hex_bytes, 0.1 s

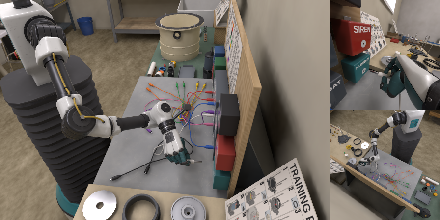R 54 704 529, 49 81 -32, -10 -31 -94, 2, tips 18 34 107, 18 57 109, 6 45 63, -10 43 56, -22 42 51. Base. Camera 1583, -3 64 77, 100 5 0

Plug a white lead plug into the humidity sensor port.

81381389682E80481CFFF800800800800800800800800800800800800800800800800800800
